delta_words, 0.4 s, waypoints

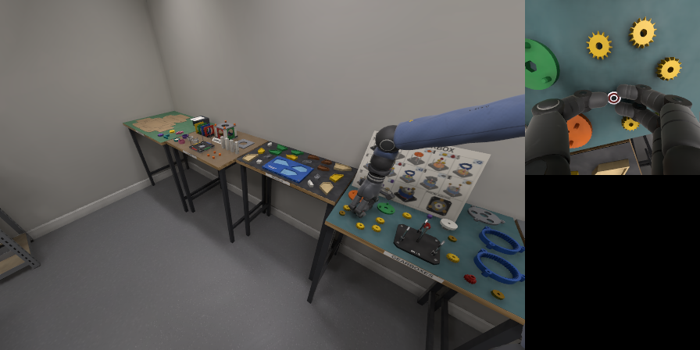R 441 608 603, -1 100 0, -86 -1 -50, 11, tips 0 -18 158, 15 15 160, -15 15 160. Base. Camera 614, 0 56 83, 100 0 0

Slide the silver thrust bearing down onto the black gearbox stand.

R right 18 up 41 near 22 tipaway 0 close 3t500501499i500499499m500498499 B500500500
